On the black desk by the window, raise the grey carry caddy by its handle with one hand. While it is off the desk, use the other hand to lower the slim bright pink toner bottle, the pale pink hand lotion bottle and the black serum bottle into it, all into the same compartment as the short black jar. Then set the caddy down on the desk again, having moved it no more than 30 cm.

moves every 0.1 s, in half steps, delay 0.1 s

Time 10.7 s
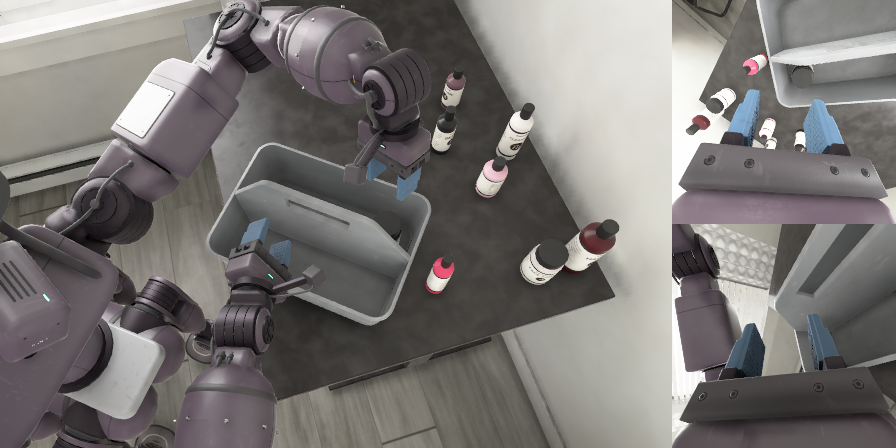C565 R467693334511529595548582470050e449673204 L518671346504597475425520563051e457660412

R530518523524518528500 L550522487485462504500
R531516519523518525500 L545526487485462504500
R532518517523518525500e486626532 L541530486485462504500
R534518515522518527500e481614535 L538536486484462505500
R532520517524518528500e476612542 L535538487485462506500
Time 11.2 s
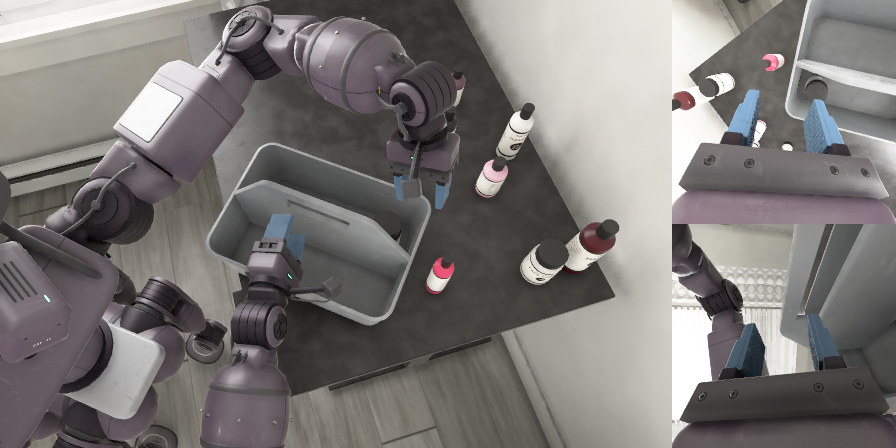C565 R475697339520513597523596483050e449705211 L530677342512593466408523532051e460662410

R532522514524516528500e469610547 L534542485484462508500
R533520510523516525500e468596546 L531544483482464507500
R521512506515510516500e476560532 L526542485481464508500
Re489524514 L522544487481464508500
R502500501 L522546484480464510500
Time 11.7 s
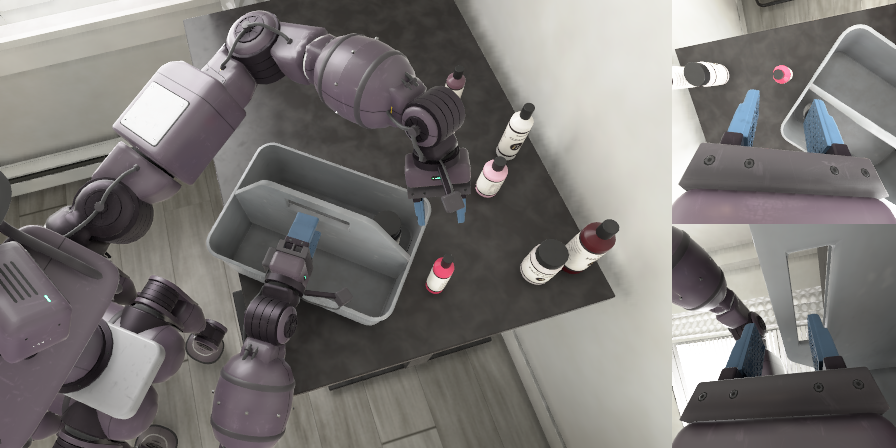C565 R482702343532501595499600499050e442728220 L538688339519588457402519497051e461664409

L518550483482466511500
L518548483482466511500
L516546482482468511500
L512546484482470511500
L509546484484476508500
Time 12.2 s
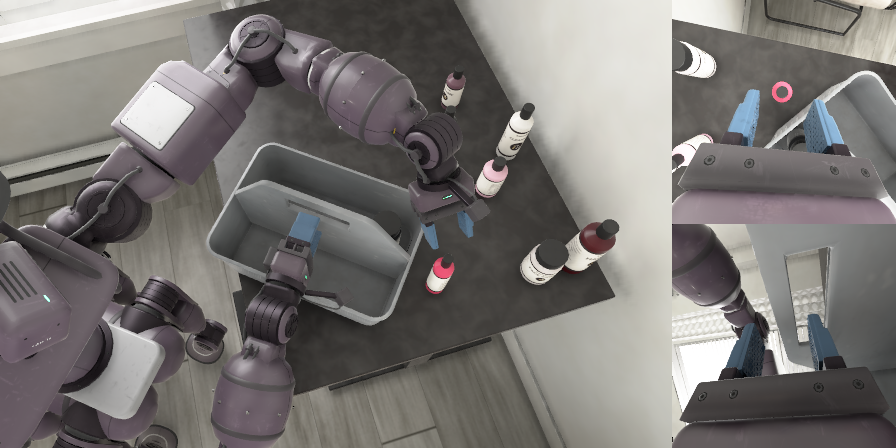C565 R482702343532500595499600500050e442729221 L544701334526582448408505462051e462667410

L506530489489486504500
L502510497496494502500
hold
hold
hold
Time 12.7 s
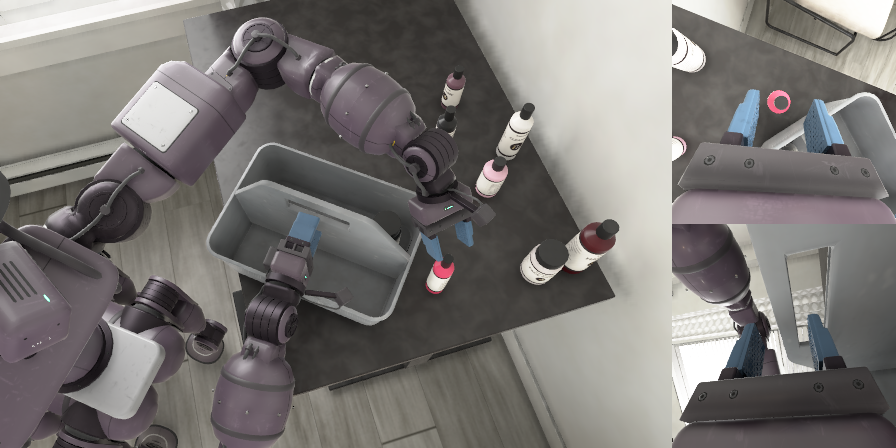C565 R482702343532500595499600500050e442729221 L545706333528579446411500453051e462668410

hold
R498502499
R496502499
hold
hold
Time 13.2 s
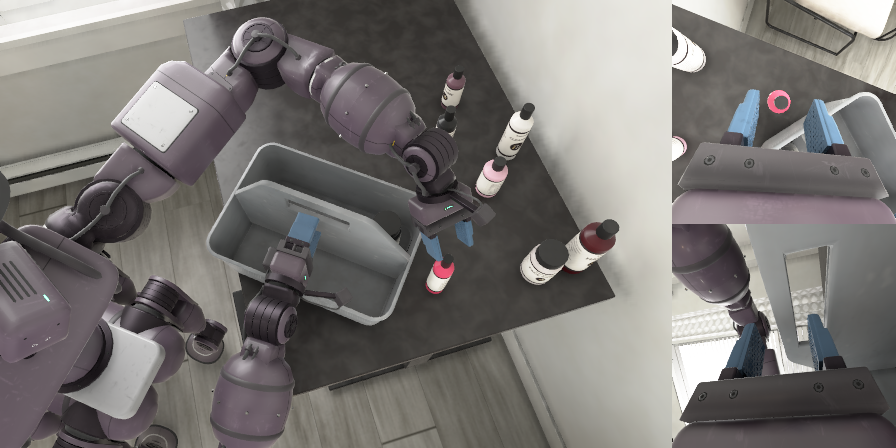C565 R482702343532500595499600500050e441730221 L545706333528579446411500454051e462668410

R500500503 L501506498
R507500523 L506530489
R515500546e509490544 L510558480501502498500
R520500560500502500500e511486558 L511566478
R521500559 L509552484
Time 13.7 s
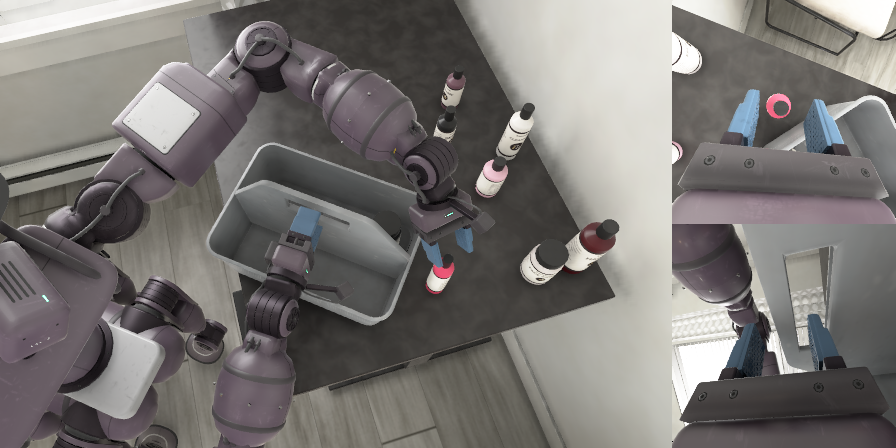C565 R483702347532500595499600500050e442729225 L545712330528579446411500454051e464670408

R515498549 L504526491
R512498537
R507500520
hold
L498500499
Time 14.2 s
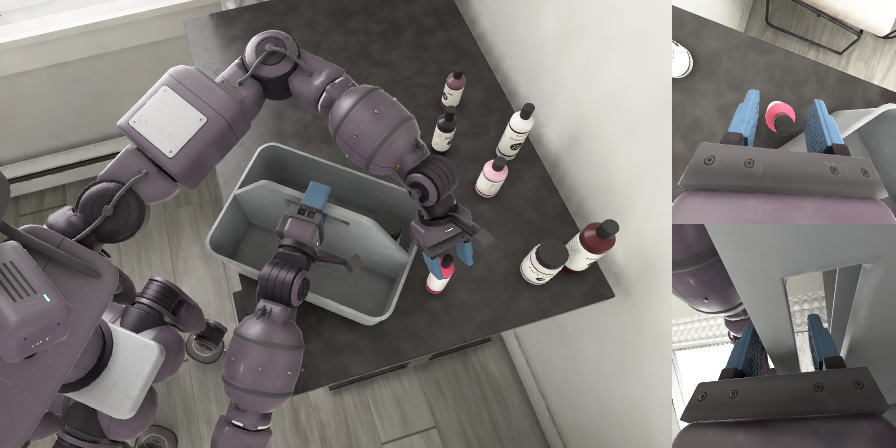C565 R487702358533500595499600500050e444725236 L547719328528579446411501454051e466672407

hold
R501500498500500500460 L500500500500500500463
R501500498500500500460
R500500500500500500460
R500500500500500500460
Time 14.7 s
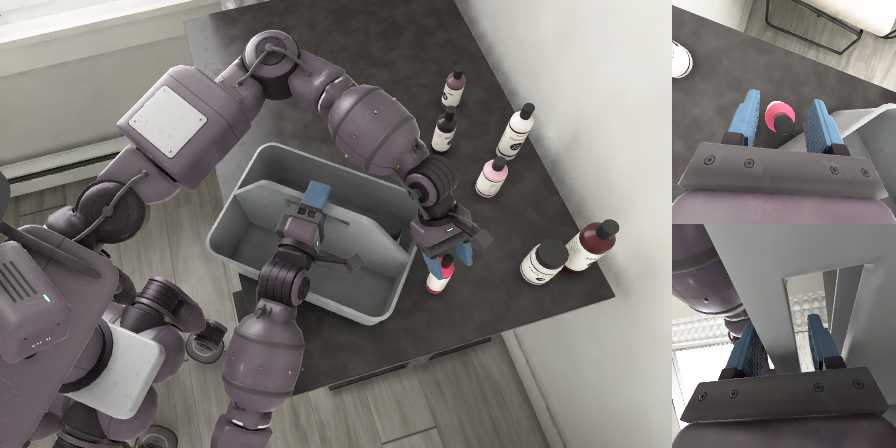C565 R487702358533500595499600500044e444725236 L547719328528579446411501454044e466672407

R500500500500500500470
hold
R500500500 L501496498
R500494500 L504472498
R500484500 L508440499500502500500
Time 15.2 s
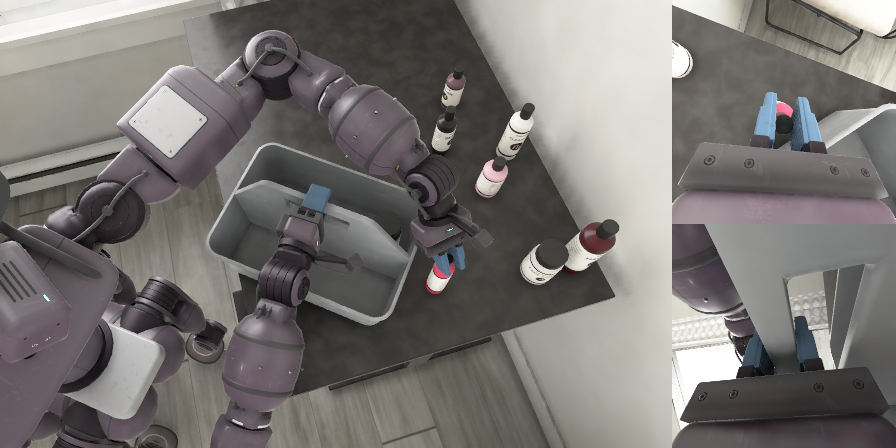C565 R487702358533500595499600500025e444725236 L547719328528580446411501454019e466672407

R498468499 L510410500500504500500
R497454500e510472500 L510394500500508500500e507478488
R500448500e513466500 L510386503500510500500e509476484
R504450498e513466500 L508386506500510500500
R506456495e511470498 L504388511500510500500
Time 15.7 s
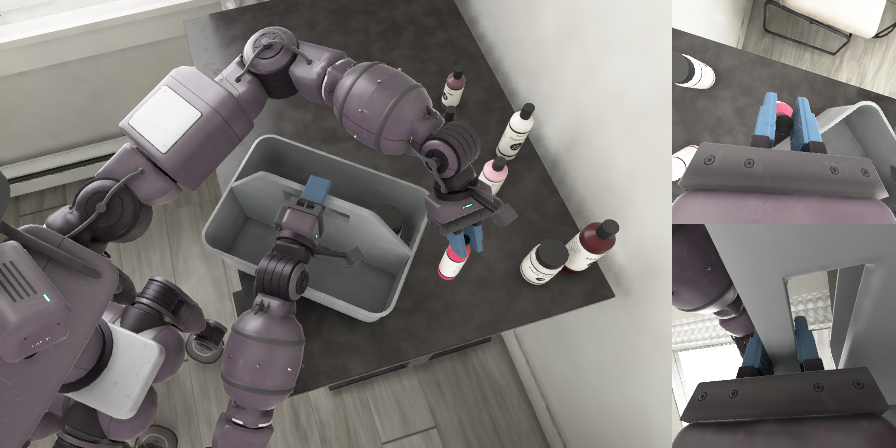C565 R487692358533501595499600500025e446719237 L550691329524580445408500460019e468667404

R508460496e512470497 L501388516500510500500
R511466496501500496500 L491390526500510500500
R514474495 L478398536500510500500
R518486493 L458414551498508499500
R516492492 L439436564498508499500
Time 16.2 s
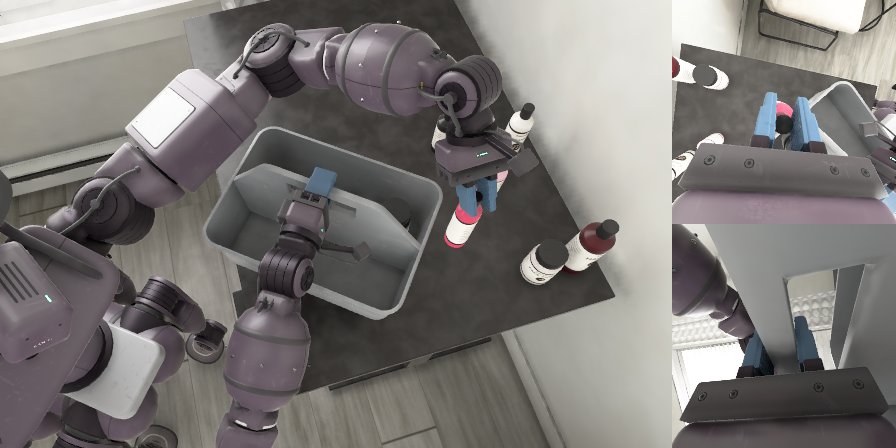C565 R490685357532500595500600500025e449714236 L547667335520580443405500468019e469663401

R515500494 L423470572500510500500
R515500494 L414494570502510501500
R514500495 L406510564502510501500
R512496494 L401516561500510500500
R505496496 L399520557500510500500
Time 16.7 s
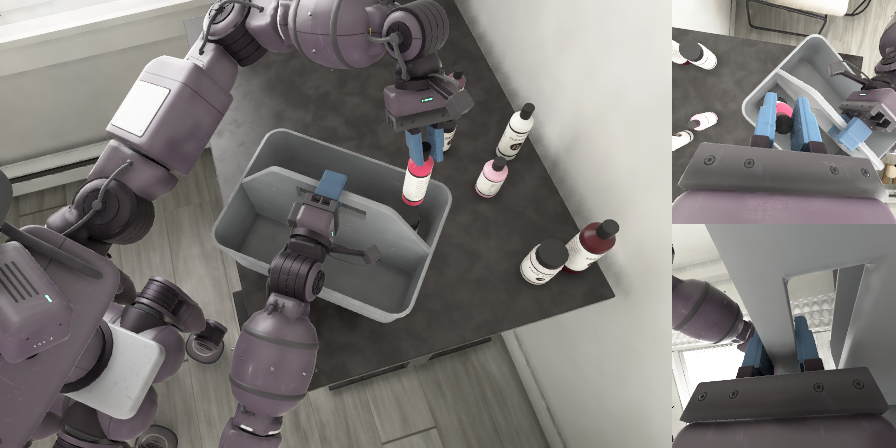C565 R495685356532500595500600500025e450709234 L524662353515580441403501476019e446658418

R504498498 L397520553500510500500e391488548
L395518549500510503500e394494540
R501498498 L393514545500510503500e393498535
L391506541500508500500e392498526
L392500536500506500500e394504520
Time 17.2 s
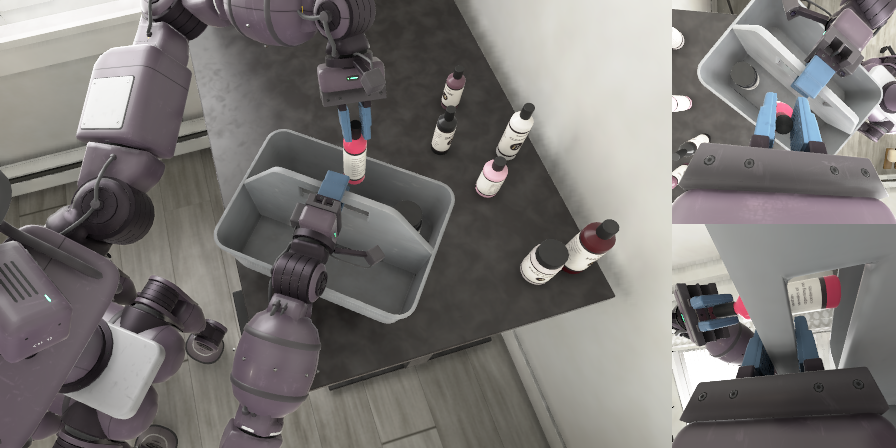C565 R495685355533500595500600500025e450708234 L497665366510580440401501484019e417656428

R500500500500500500500 L407498530e409508514
L426494522
L456496512
R498496499
R501498498
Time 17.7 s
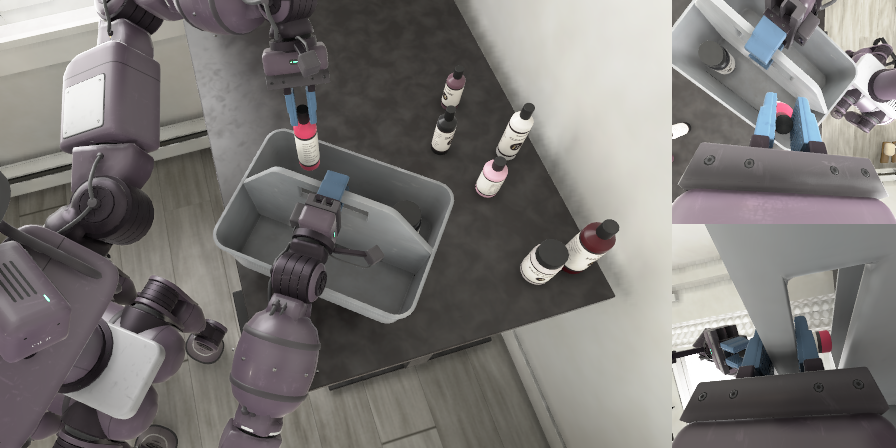C565 R495685355532500595499600500025e450708234 L481664370510580440401501485019e402658430

L501500498
hold
hold
R498496499 L498498499
R498496499 L497496500
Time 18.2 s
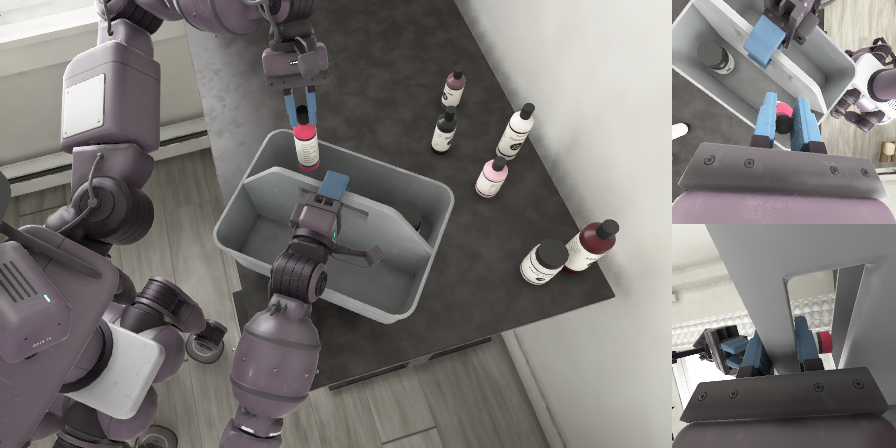C565 R495685355533500595499600500025e450708234 L482664370509580440401500485019e402658430

hold
hold
hold
hold
L494536498
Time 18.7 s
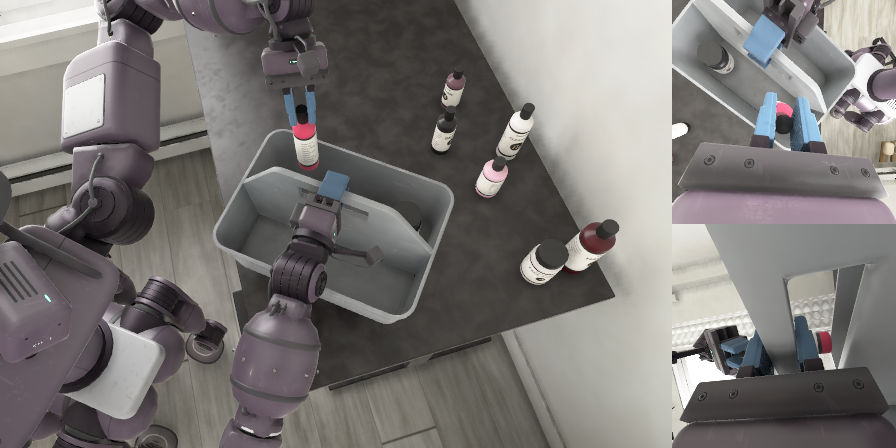C565 R495685355533500595499600500025e450708234 L481664370509580440401500485019e402658430

L490574497
L487602498
L490608497e470514503
L491606498e479514504
L493598500e486510502
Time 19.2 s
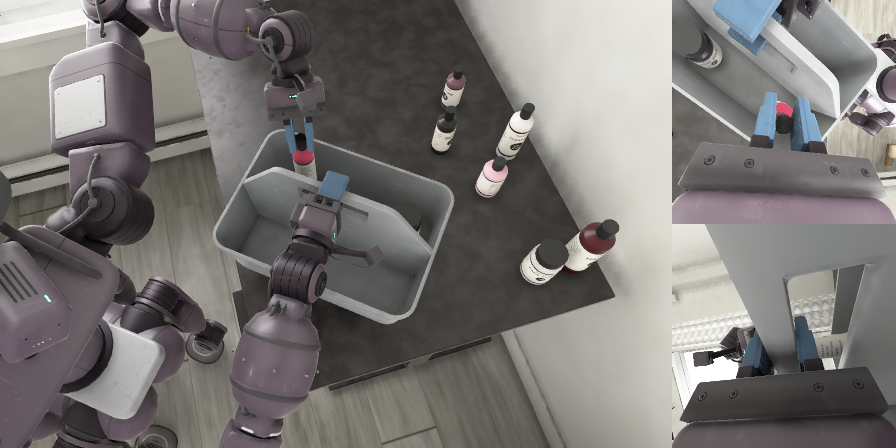C565 R495685355533500595499600500025e450708233 L479688369509580440401500485019e395660431

L494576501
L497552500
L500526500
hold
hold
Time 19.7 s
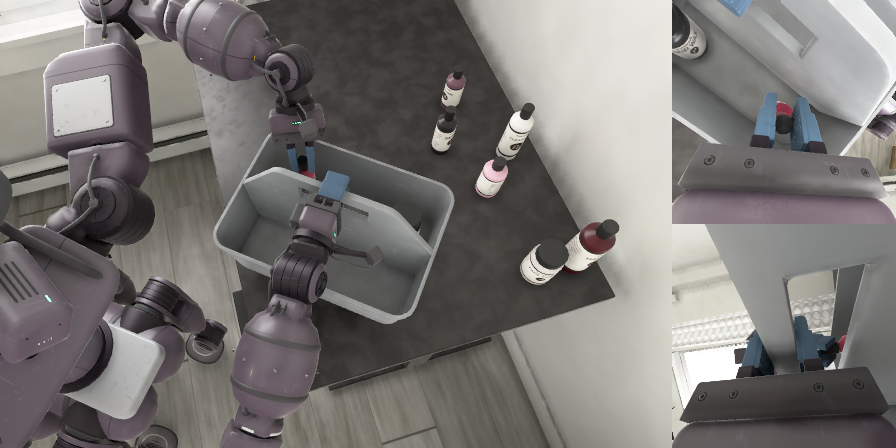C565 R495685355532500595499600500025e450708234 L478700370509580440401500485019e394661431

hold
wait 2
L500498500
L502498501
hold
hold
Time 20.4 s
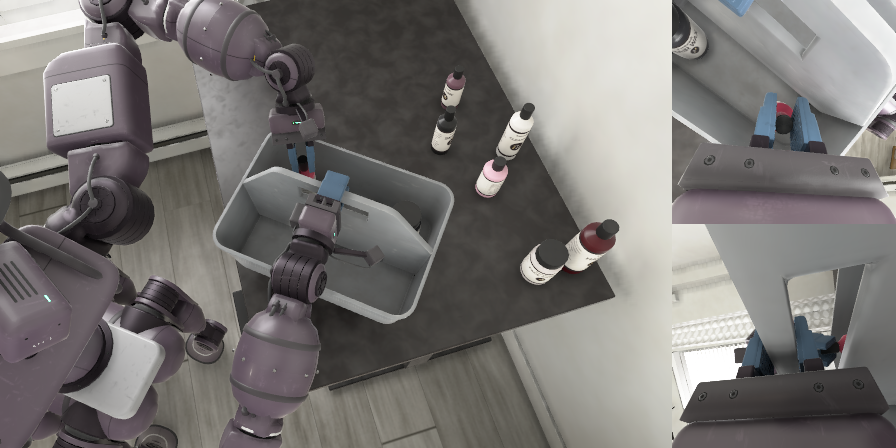C565 R495685355532500595499600500025e450708234 L479700370509580440401500485019e394661431

hold
L498500499500500500533
hold
hold
hold
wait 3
